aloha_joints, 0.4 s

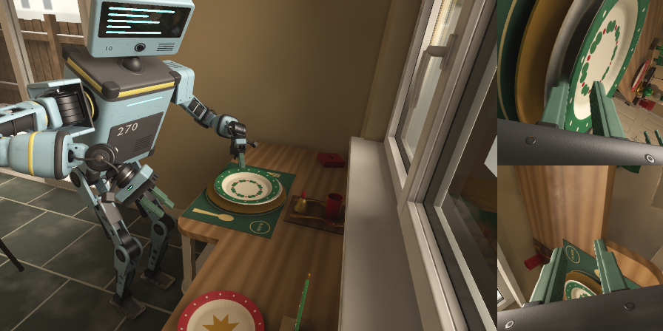R joints 127 76 -108 123 67 -40 -62, 530 -294 188, 62 34 -71, -61 -35 -71, 31. L joints 16 50 -3 123 -109 49 62, 450 262 62, 54 -60 -59, 39 -44 81, 23. Torso joints 400. Base. Camera 1052 -787 670, -43 79 -44, 86 50 5
[0.286, 0.879, -0.052, 2.154, -1.895, 0.854, 1.087, 0.21, 2.214, 1.327, -1.879, 2.153, 1.176, -0.696, -1.085, 0.28, 0.400, 0.000, 0.000, 0.000]

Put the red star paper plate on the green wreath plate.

[0.362, 0.948, -0.086, 2.201, -1.969, 1.015, 1.245, 0.21, 2.214, 1.328, -1.879, 2.155, 1.176, -0.697, -1.084, 0.28, 0.400, 0.000, 0.000, 0.000]
